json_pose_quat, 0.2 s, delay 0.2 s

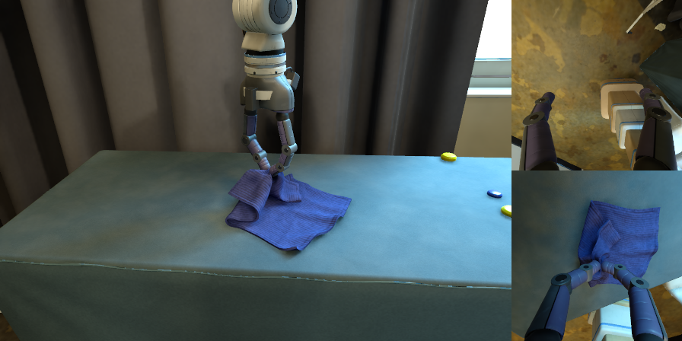R 284 -600 72, 0 0 -100, -98 -22 0, 0, tips 0 -2 145, 0 14 146. L 559 279 223, 0 0 -100, 0 -100 0, 126, tips 0 75 146, 0 -74 147. Camera -123 -257 320, 71 -56 -44, -63 -78 -3
{"right": {"position": [0.284, -0.600, 0.072], "rotation": [0.002, 0.782, -0.624, 0.000], "gripper": 0.000, "thumb": [0.000, -0.002, 0.145], "index": [0.000, 0.014, 0.146]}, "left": {"position": [0.559, 0.279, 0.223], "rotation": [0.001, -1.000, 0.000, 0.002], "gripper": 0.126, "thumb": [0.000, 0.075, 0.146], "index": [0.000, -0.074, 0.147]}}

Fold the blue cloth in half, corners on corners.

{"right": {"position": [0.249, -0.610, 0.048], "rotation": [0.001, 0.782, -0.624, -0.001], "thumb": [0.000, 0.027, 0.124], "index": [0.000, -0.030, 0.115]}, "left": {"rotation": [0.001, -1.000, 0.000, 0.001]}}
